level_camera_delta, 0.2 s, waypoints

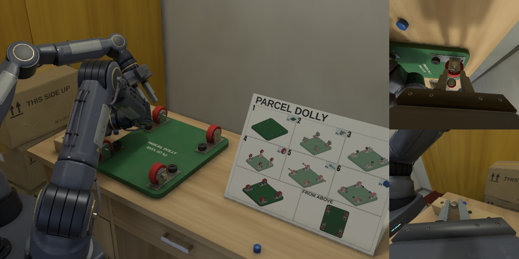R -397 736 1295, -97 24 3, 3 0 100, 18. L -162 705 1423, 52 76 -39, 60 0 80, 28. Base. Camera 1550, -1 50 87, 100 2 0

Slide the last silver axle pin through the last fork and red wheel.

R500500500500500500482 L500500500500500500500 B500500500
